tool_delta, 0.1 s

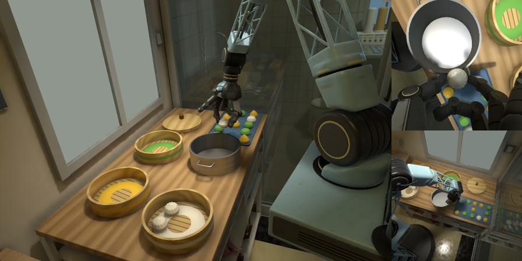R 85 506 1085, -18 98 -10, -67 -4 74, 45, tips 0 -34 175, 30 129 153, 0 34 179, -30 -25 119. Camera 654, -4 45 89, 100 8 0

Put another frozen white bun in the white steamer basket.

R554473509502501492485t500505499i500500500m500494499r500500500
